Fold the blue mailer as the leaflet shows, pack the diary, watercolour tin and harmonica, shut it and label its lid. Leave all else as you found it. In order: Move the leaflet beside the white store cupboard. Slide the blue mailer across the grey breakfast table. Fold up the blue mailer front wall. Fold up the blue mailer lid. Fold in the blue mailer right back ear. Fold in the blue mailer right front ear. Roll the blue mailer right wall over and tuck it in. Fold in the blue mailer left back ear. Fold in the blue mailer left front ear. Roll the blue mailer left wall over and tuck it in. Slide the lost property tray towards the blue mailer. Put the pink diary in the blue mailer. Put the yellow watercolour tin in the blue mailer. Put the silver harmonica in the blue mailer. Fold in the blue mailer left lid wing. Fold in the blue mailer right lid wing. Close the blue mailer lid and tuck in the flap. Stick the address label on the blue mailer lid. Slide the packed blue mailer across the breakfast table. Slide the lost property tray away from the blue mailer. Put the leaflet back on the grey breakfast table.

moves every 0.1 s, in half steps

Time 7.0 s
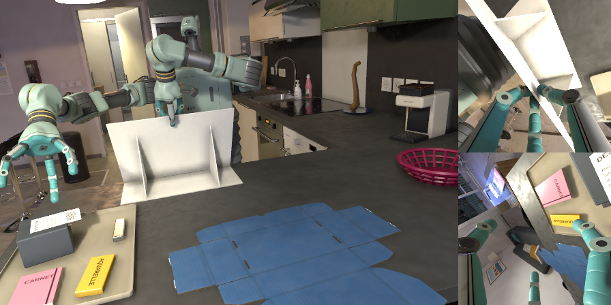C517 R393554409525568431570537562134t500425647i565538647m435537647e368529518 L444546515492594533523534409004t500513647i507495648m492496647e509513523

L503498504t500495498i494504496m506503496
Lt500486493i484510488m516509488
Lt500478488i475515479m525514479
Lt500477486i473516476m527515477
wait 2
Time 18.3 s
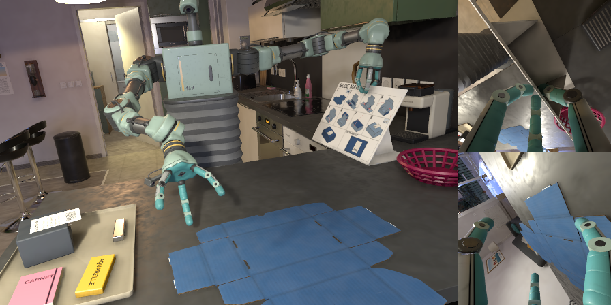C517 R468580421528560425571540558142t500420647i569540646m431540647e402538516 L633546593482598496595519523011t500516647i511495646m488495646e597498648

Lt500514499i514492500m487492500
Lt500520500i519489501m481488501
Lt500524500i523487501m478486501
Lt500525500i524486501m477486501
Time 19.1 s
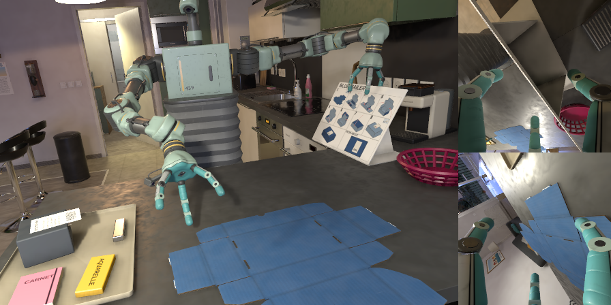C517 R467580421528560425571540558142t500420647i569540646m431540647e402538516 L633546593482598496595519523120t500569647i559467647m441467647e597498648

Li503497499
Lm499499500
hold
hold
hold
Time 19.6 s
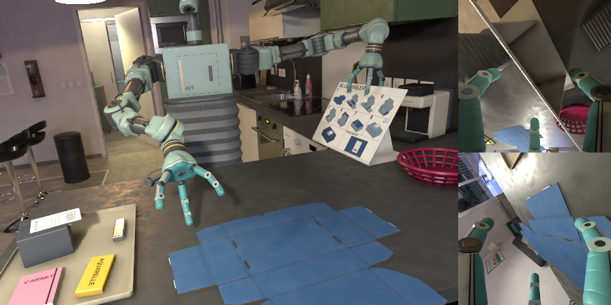C517 R467580421528560425571540558142t500420647i569540646m431540647e402538516 L633546593482598496595519523124t500570647i560465646m439465647e597498648

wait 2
L498496502500500498500
L503494504501498496500
L508486507501496494500
L510480508501494494500
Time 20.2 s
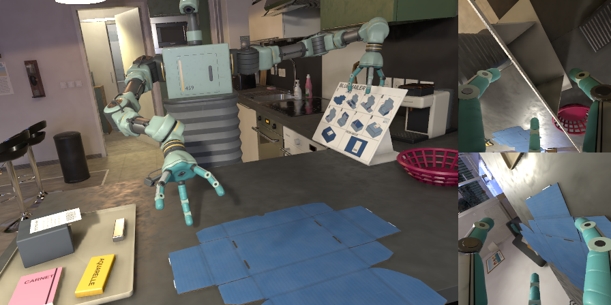C517 R467580421528560425571540558142t500420647i569540646m431540647e402538516 L635545593484599496596516525124t500570647i560465646m439465647e597498648

L515472511501494494500
L515462511504494489500
L506446507508496478500
L486440493506504472500
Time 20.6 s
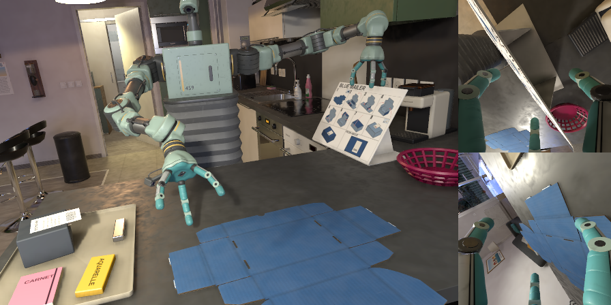C517 R468580421528560425571540558142t500420647i569540646m431540647e402538516 L637538595493600499596507528124t500570647i560465646m439465647e597495648

L461454467501520477500
L442474447495536487500
L435488432492544493500e510518481
L434492430491546494500
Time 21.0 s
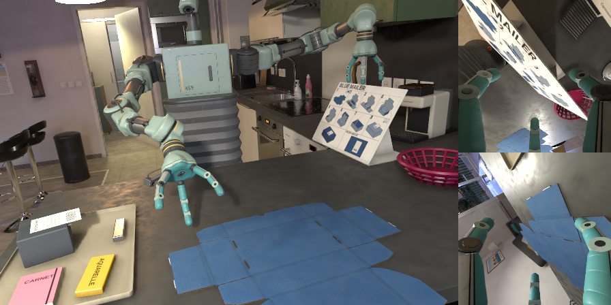C517 R467580421528560425571540558142t500420647i569540646m431540647e402538516 L628534585502600497600498508124t500570647i560465646m439465647e596493649

L434492430491546496500
L432494430491546496500
L434496430491546496500
L440504427491546494500
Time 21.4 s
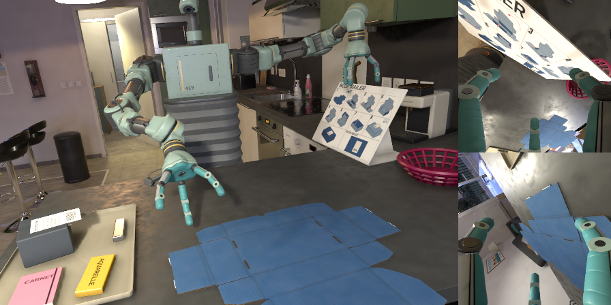C517 R468580421528560425571540558142t500420647i569540646m431540647e402538516 L617533572504599490598494479124t500570647i560465646m439465647e599496644

L451514422492546491500
L459524421492546489500
L464532418494546489500
L465534419494546489500
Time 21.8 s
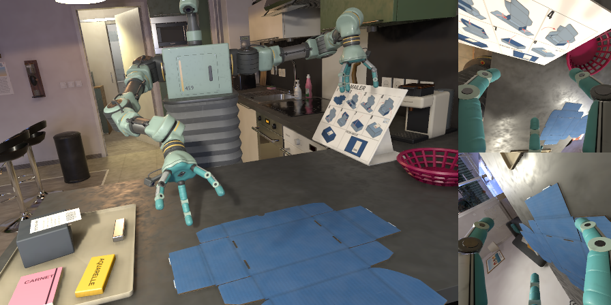C517 R467580421528560425571540558142t500420647i569540646m431540647e402538516 L610538557506599485587487453124t500570647i560465646m439465647e601499635

L465534419494544489500
L465532419492544489500
L465532419491544488500
L467534419493546487500
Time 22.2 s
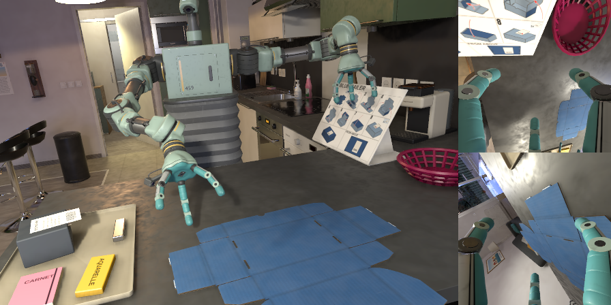C517 R467580421528560425571540558142t500420647i569540646m431540647e401538516 L604545542508597479570479431124t500570647i560465646m439465647e604502625

L467534419493546487500
L466534417493544487500
L464534418495544485500
L464532418496542482500
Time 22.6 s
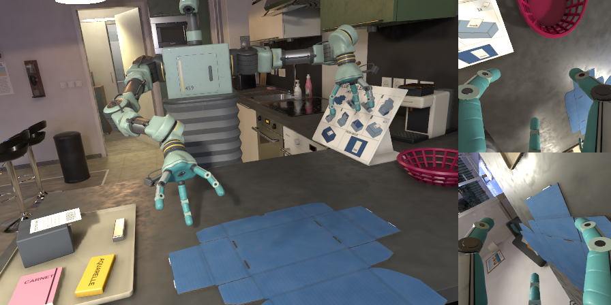C517 R467580421528560425571540558142t500420647i569540646m431540647e401538516 L598552526510596474546472416124t500570647i560465646m439465647e604507612

L465532419496542480500
L467532419496542478500e492526420
L467534419496542478500e488524421
L464532418497542478500e486522421
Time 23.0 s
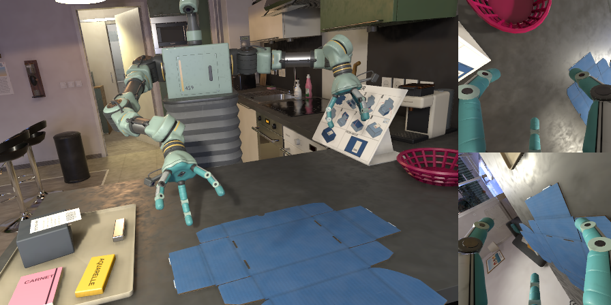C517 R467580421528560425571540558142t500420647i569540646m431540647e401538516 L593558511514594469518466408124t500570647i560465646m439465647e603511599

L465534419498542480500
L465534419498542480500
L467532419496542480500
L465532419496542478500
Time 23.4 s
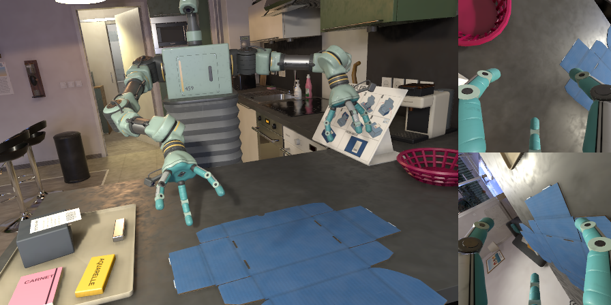C517 R467580421528560425571540558142t500420647i569540646m431540647e401538516 L587565496516592463489465407124t500570647i560465646m439465647e600516586

L467534419496542478500
L467534419496542478500
L467534419498542480500
L465532419498542480500
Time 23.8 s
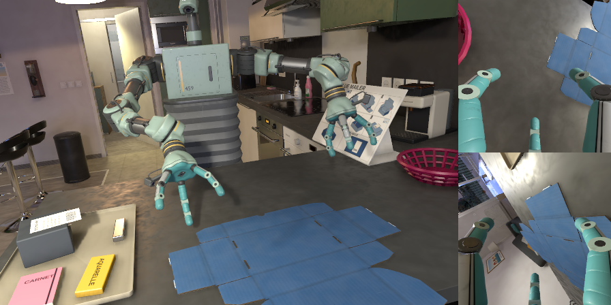C517 R467580421528560425571540558142t500420647i569540646m431540647e401538516 L581572480518589457461467414124t500570647i560465646m439465647e595520574

L465532419496542480500
L465532419496542480500
L467534419496540480500
L467532419496532482500
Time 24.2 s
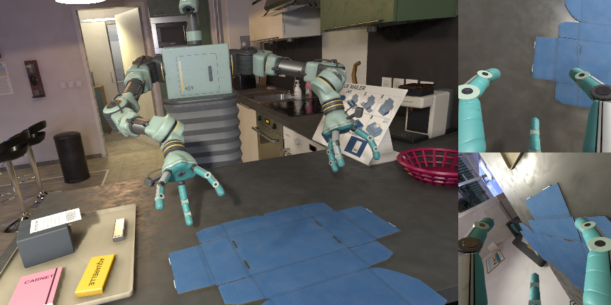C517 R467580421528560425571540558142t500420647i569540646m431540647e401538516 L575578465516586452437471428124t500570647i560465646m439465647e588524563

L467532419498522488500
L467532419498512492500
L466532417
L469528429
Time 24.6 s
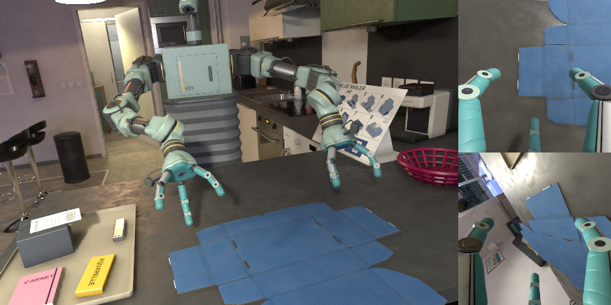C517 R467580421528560425571540558142t500420647i569540646m431540647e401538516 L570585450516585450430474433124t500570647i560465646m439465647e576528551

L479514457498500500500
hold
L498496502
hold
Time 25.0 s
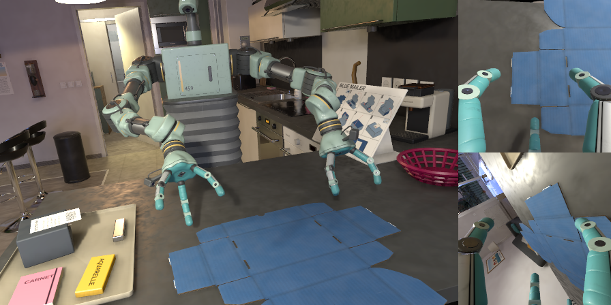C517 R467580421528560425571540558142t500420647i569540646m431540647e401538516 L568586446516585450430474434124t500570647i560465646m439465647e571529546

hold
hold
hold
L492496502
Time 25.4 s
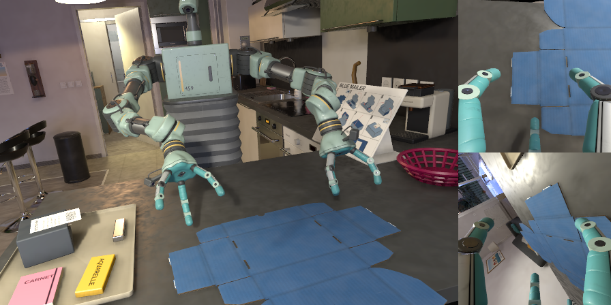C517 R467580421528560425571540558142t500420647i569540646m431540647e401538516 L568586446516585449430473434124t500570647i560465646m439465647e571529546

L492494500
L492494502
hold
hold
hold
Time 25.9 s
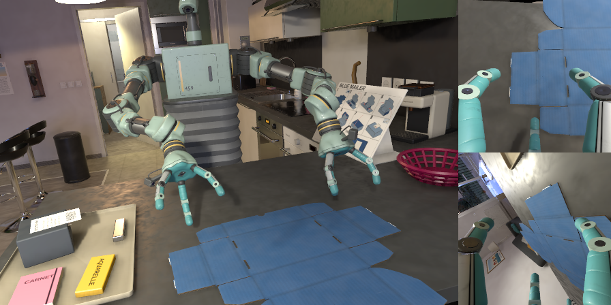C517 R467580421528560425571540558142t500420647i569540646m431540647e401538516 L568586446516585449430473434124t500570647i560465646m439465647e570529545

R498518502 L496520503
R498540500 L496540503
R498548500 L497548505
R498538500 L499536504
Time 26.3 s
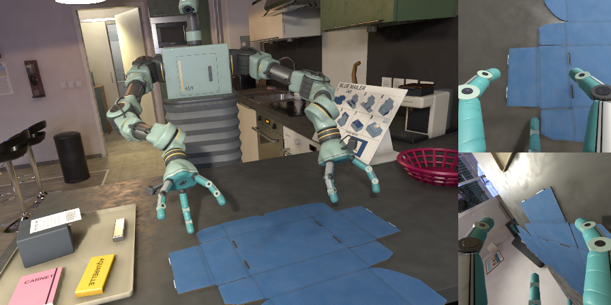C517 R468586420528560425571540558142t500420647i569540646m431540647e403541517 L568593446516585450430473434124t500570647i560465646m439465647e569532545

R496526503 L497524505
R497520505 L496518503
L495510503
R497504505 L496506503
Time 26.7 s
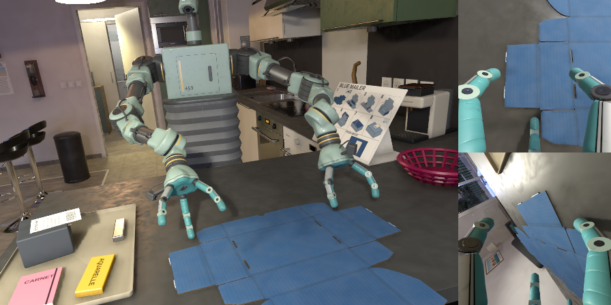C517 R467590421528560425571540558142t500420647i567539647m431540647e405543518 L567596446516585450430473434123t500570647i560465646m441465647e568534545

hold
Ri503502499
Lm497499500
Ri504503499
R505500503i505503499 L494502499m496499500
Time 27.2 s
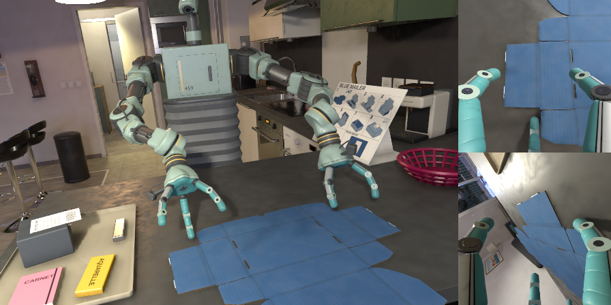C517 R468590421528560425571540558142t500420647i567538647m431540647e405543518 L567596446515585450430474433123t500570647i560465646m441465647e567534545

R509498506 L487500499
R514500507i505504498 L483500497
R514500507 L481500496m495501500
R510500508i504506497
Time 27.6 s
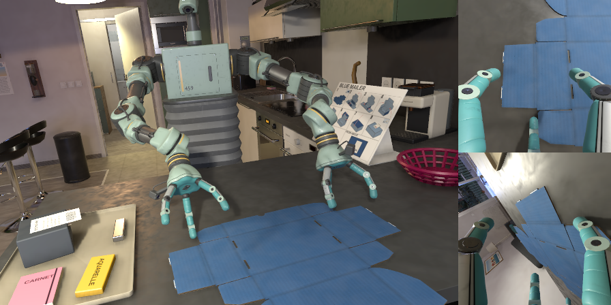C517 R470589421528560425570540558142t500420647i569537648m431540647e406543518 L566596445516585450430474434123t500570647i560465646m441464647e566534544

Lm494501499
Ri504507497 L495502503
hold
Ri504506497 Lm494501499
Ri505507497 B499500500
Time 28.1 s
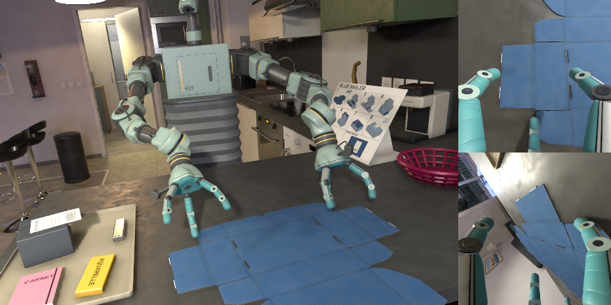C517 R470589421527560425571540558142t500420647i569539647m431540647e407543518 L565595445516585450430474434123t500570647i560465646m441464647e566534544

B492497503
Ri505507497 Lm493501499 B480493509
B466487517
Ri507511495 Lm488496498 B454482522
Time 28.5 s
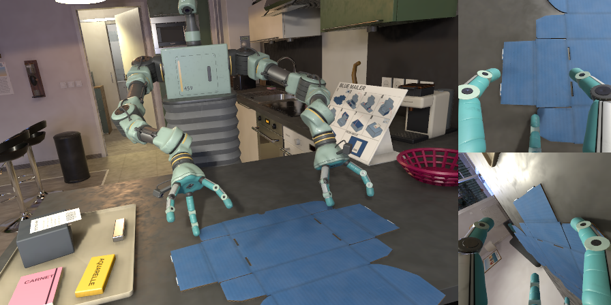C517 R472590427529561426569541560141t500420647i566535648m431540647e405543523 L566596452517585451432474432119t500570647i560465646m445470648e565533553

Ri509513495 Lm486495497 B446479526
Ri508513495 Lm486494496 B442478527
Ri506511495 Lm488496496 B444479526
Lm492498497 B451482522
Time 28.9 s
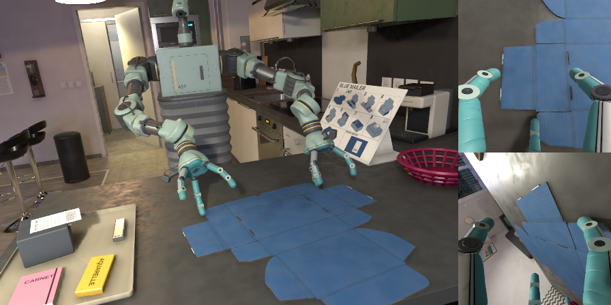C517 R474588453535560428564541565142t500420647i573542645m431540647e401543541 L566595486521585451437474427126t500570647i560465646m436463645e558534584

Ri502507497 Lm494500499 B462486518
Ri501505498 Lm497501500 B475490512
Ri500505499 L498506492m498502500 B489496506
Ri500505499 Lm497501500
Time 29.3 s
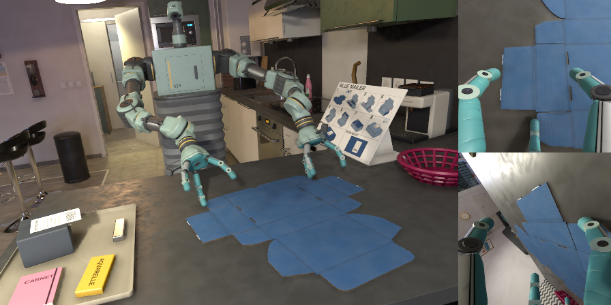C517 R474589464538560429562541567142t500420647i572542645m431540647e400543551 L565595501523585452439474425126t500571647i560465646m436463646e552534598

Lm497502500
Ri499504500
Ri498504500 Lm501505501
Ri497504501 Lm502505502
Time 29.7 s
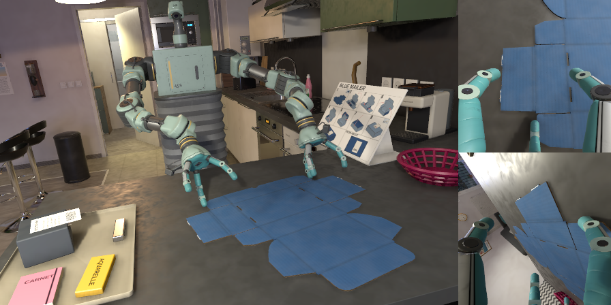C517 R474589464537562430561540568142t500420647i573541645m431540647e399542550 L565595500522586453440474425128t500571647i560465646m434462645e553534597

Ri497504501 Lm503505502
Ri497504501 Lm503505502
R504504501i497505500 Lm504505501
Ri497505500 Lm504505501
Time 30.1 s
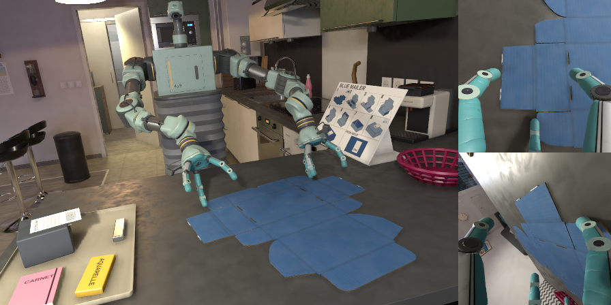C517 R474589464537561430561540568142t500420647i570540647m431540647e399542550 L565595500522585453440474425126t500571647i560465646m437464646e553534598

Ri497505500 Lm503505501
hold
R498498502500500500500 L498496502500500500500
hold
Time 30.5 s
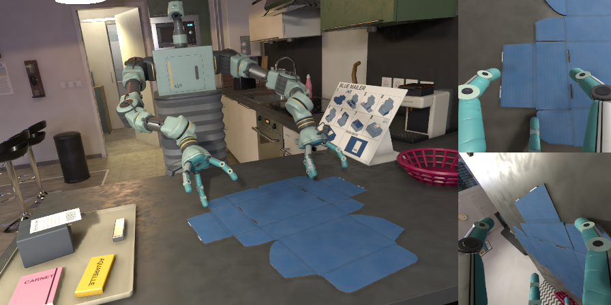C517 R475589464537561430561540568142t500420647i568540647m431540647e399542550 L565596500522585453440474425123t500570647i560465646m441466647e553534598

R498496502i499505499
R496496509502502500500 L491496506500500500500
R489498517506504501500i500503499 L485498515502502502500m498502500
R481500526511506504500e488484492 L478498523505504503500m498501500
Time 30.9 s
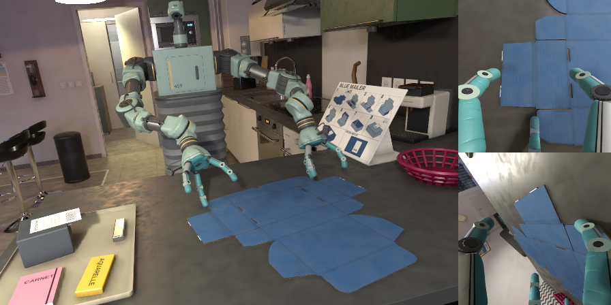C517 R474590464536563431561540568142t500420647i567541647m431540647e398542550 L565596500522586454439475425122t500570647i560465646m442466647e554534598

R474502534515506505500i501503499e483472487 L473500528507504505500m497501500
R469502539518508507500i502503499e482464483 L472500532507504505500m496501500
R468504541520508508500e485464485 L468502533509506504500
R464506544522508510500 L467502538509506504500m496501499
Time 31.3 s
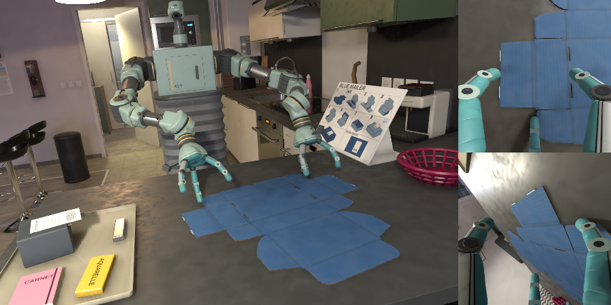C517 R469591470530571436562536569142t500420647i569541647m431540647e393536547 L561596506518588457437477426123t500570647i560465646m441466647e557533601

R463510547525510511500i501502499 L463504540511506504500m496501499
R459510549527510511500 L462504543511506506500m495501499
R460512551529510510500 L460504543513508505500m495500499
R456512554529510510500i501502499 L460504545513508505500
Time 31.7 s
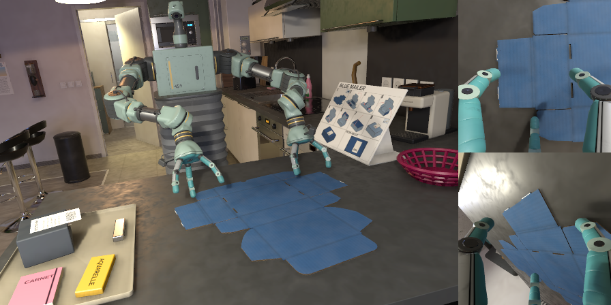C517 R462593479521582447564529571142t500420647i569541647m431540647e389532545 L554598513514592463434481427123t500570647i560465646m441466647e559532604

R454512555529512510500 L458504543513508505500m495500499
R453512557528512508500 L456504546513508505500m495500499
R453514557530512508500 L457506548513508503500
R453514559530512508500 L457506548513508503500
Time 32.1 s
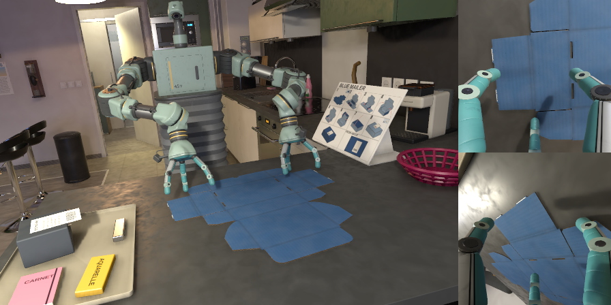C517 R454597489513591461568521571142t500420647i570541646m431540647e385530545 L547599521510595470431485429124t500570647i560465646m438465647e561532606

R451516559531512510500 L456506546513508503500
R451512561526510507500 L457504548511506504500
R454510563519506504500 L457502548509504502500
R456504564511504502500 L459500547m497501500
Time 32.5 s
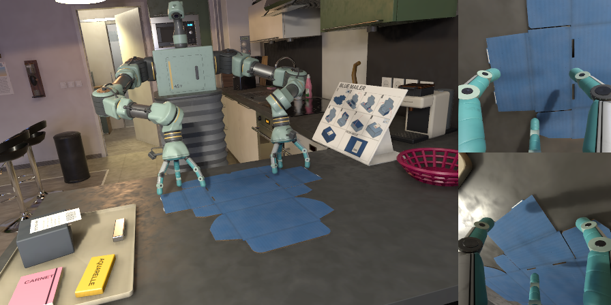C517 R446599500507597476571513569142t500420647i570540646m431540647e379529545 L540600529507597477428489432125t500570647i560465646m438464646e563531608

R457500566i500501500 L461498547m498501500
R460498563 L465498546500500502500m499502500
R462498561i499502500 L466498544
R465498556 L470498541m500502500
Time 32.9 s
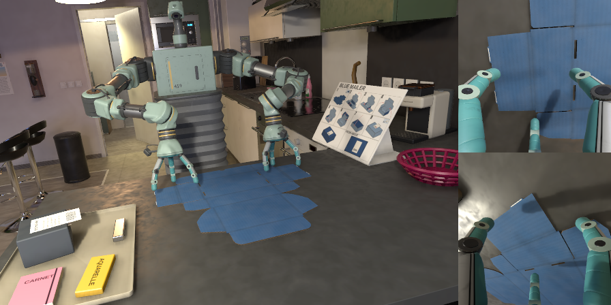C517 R439600511506597477571512569142t500420647i570540646m431540647e369530546 L533600538506597478428489432125t500570647i560465646m437464646e565531611

R468498552 L471498537
R471498547 L474498534m500502500
R474498542 L476498530
R480498531 L483496524
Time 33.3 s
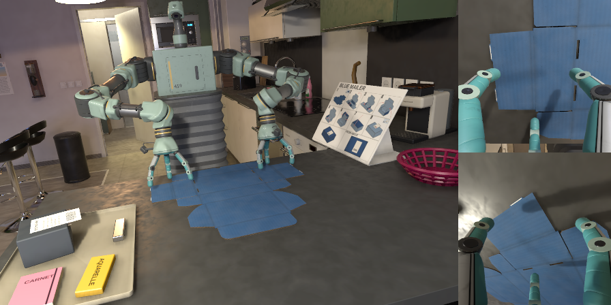C517 R433600520506597477571512569142t500420647i569540646m431540647e362530548 L529601544506597478428489432124t500570647i560465646m439465646e566532613

R485496517i499501500 L493494516
R489484506 L502484508
R490466502 L507466503m500501500
R492460500i500499501 L507460503m501499500
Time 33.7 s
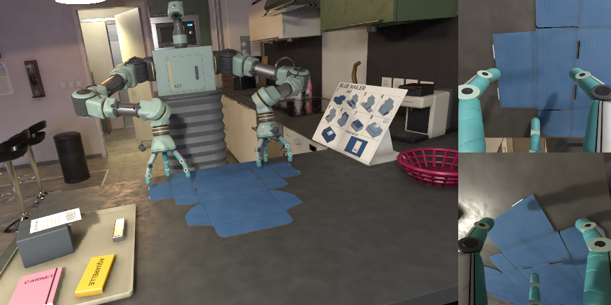C517 R431598522506597477571511569142t500420647i569541646m431540647e359529549 L528598545506597478428489432124t500570647i560465646m438466646e567531614

R494472499i501499501
Ri501499500
Ri500499500
L498496500
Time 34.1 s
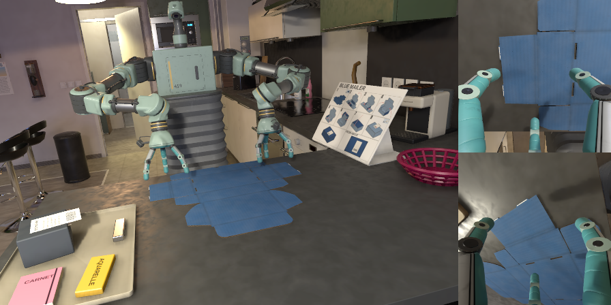C517 R431594521506597477572511569142t500420647i569540647m431540647e359527548 L529595546506597478428489432124t500570647i560465646m439465646e568529615

hold
hold
hold
R501498504 L501498504
hold
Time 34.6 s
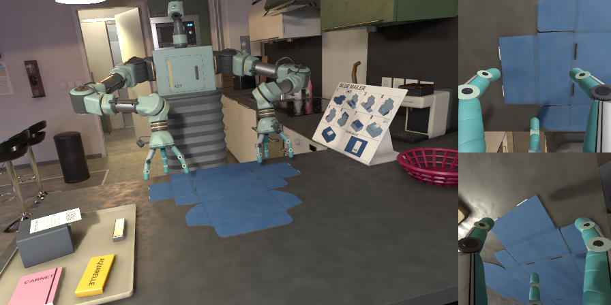C517 R431594521506597478572511569142t500420647i569540647m431540647e359527548 L529595545506597478428489432124t500570647i560465646m439465646e568529614

hold
hold
R505484476498498500500t500504500i497498500m503498500 L510476467496498499500
R513472452496496499500t500512500i490494500m509494500 L520454430493498497500
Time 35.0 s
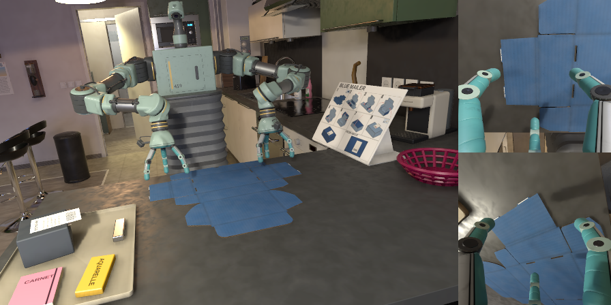C517 R432593519506597477571512569138t500423647i567539647m433539647e359527548 L530593543506597477428488432124t500570647i560465646m439465646e568529614

R518460431496496499500m509494500 L529436402491496498500
R518460429495494497500t500509499i491495499m509495499 L532436399491496498500
R518458429495494497500t500506499i491495499m509495499 L530438400491494498500
R516458431493494497500t500505500i491495500m509495500 L531446402491496498500
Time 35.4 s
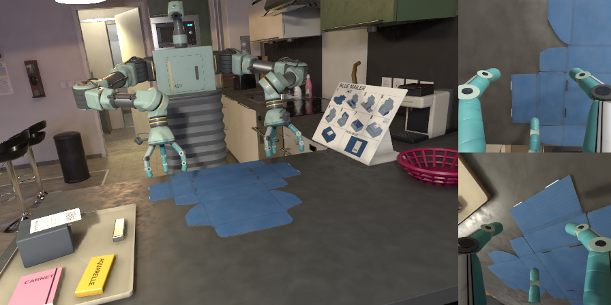C517 R435587506508596475569513571110t500435646i554531646m446531647e364523546 L536583524508596473430486430124t500570647i560465646m439465646e563523605

R518456431493494497500t500505500i491495500m509495500 L529470404491496498500
R518462431493494497500t500507500i495497500m504497500 L529502406491496498500
R518474431494496499500t500508500i496498500m504498500 L528536408491496498500
R519492433494496499500t500499500i496498500m504498500 L527552413493496497500
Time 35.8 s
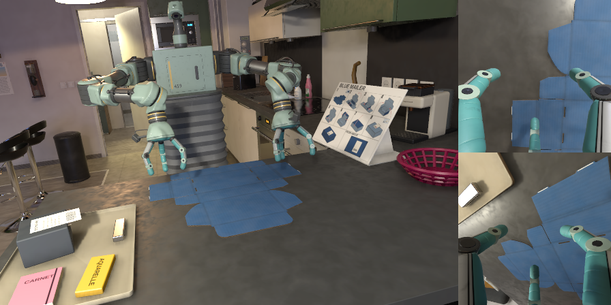C517 R439581493510595472567515573095t500443647i547527647m452528647e370519544 L541584506509594468431483429124t500570647i560465646m439465646e554523595

R517514435494496499500t500506501i485491499m515491499 L519544443
R516532438493494497500t500503500i499500500m501500500 L509522474
R516544439t500504500i499499500m502499500
R515542444496498499500i507504500m494504500
